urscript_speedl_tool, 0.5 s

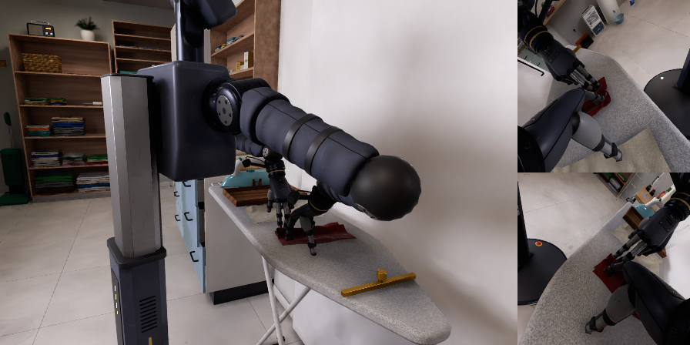R 132 391 798, 3 100 -5, -45 6 89, 96, tips 15 -12 123, 23 105 124, 6 105 125, -10 40 66, -21 39 59. L 68 374 951, -5 99 13, -36 -14 92, 96, tips 15 12 123, 24 -104 125, 6 -106 125, -10 -40 66, -21 -39 59. Base. Camera 1289, 1 23 97, 100 -3 0

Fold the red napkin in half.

speedl(in_tool([0.000, -0.001, -0.001, 0.00, 0.00, 0.00]), a=5) # right
rq_move(0) # right
set_thumb([0.000, 0.000, 0.000]) # right
set_index([0.000, 0.000, 0.000]) # right
set_middle([0.000, 0.002, -0.001]) # right
set_ring([0.000, 0.000, 0.000]) # right
set_little([0.000, 0.000, 0.000]) # right
speedl(in_tool([-0.001, 0.017, 0.025, 0.00, 0.00, 0.00]), a=5) # left
rq_move(0) # left
set_thumb([0.000, 0.000, 0.000]) # left
set_index([0.000, 0.000, 0.000]) # left
set_middle([0.000, 0.000, 0.000]) # left
set_ring([0.000, 0.000, 0.000]) # left
set_little([0.000, 0.000, 0.000]) # left
set_base([0.000, 0.000, 0.000])
